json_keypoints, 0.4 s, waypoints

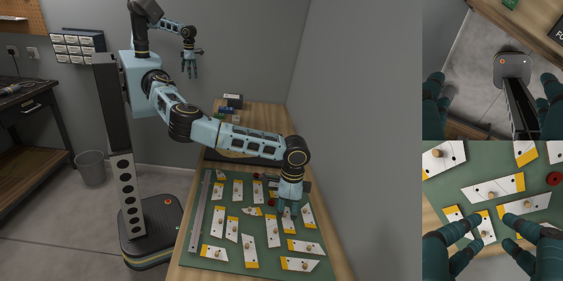R 335 -722 130, 9 -9 -99, 70 71 0, 24, tips 19 -20 130, 19 20 130, -19 20 130, -19 -20 130. L 342 227 293, 0 0 -100, 0 -100 0, 112, tips 19 66 131, 19 -66 131, -19 -66 131, -19 66 131. Base. Camera -98 -1049 678, 36 76 -54, 91 -40 5
{"right": {"points": [323.3, -710.8, 249.3, 319.4, -737.4, 130.3, 350.0, -706.4, 130.3], "thumb": [18.6, -20.2, 130.1], "index": [18.6, 19.6, 130.0], "middle": [-18.6, 19.6, 130.0], "ring": [-18.6, -19.7, 130.0]}, "left": {"points": [342.4, 227.2, 413.0, 342.3, 161.4, 293.0, 342.1, 293.1, 293.0], "thumb": [18.6, 66.1, 131.0], "index": [18.6, -66.1, 131.0], "middle": [-18.6, -66.1, 131.0], "ring": [-18.6, 66.2, 131.0]}, "base": [0.0, 0.0, 0.000]}

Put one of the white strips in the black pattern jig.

{"right": {"points": [322.8, -712.3, 180.7, 316.0, -742.2, 61.9, 352.1, -706.4, 61.7], "thumb": [18.6, -23.4, 131.2], "index": [18.6, 23.4, 131.4], "middle": [-18.6, 23.5, 131.4], "ring": [-18.6, -23.5, 131.3]}, "left": {"points": [342.4, 227.3, 412.9, 342.5, 161.5, 292.9, 342.3, 293.2, 292.9]}, "base": [-0.1, -0.1, 0.000]}
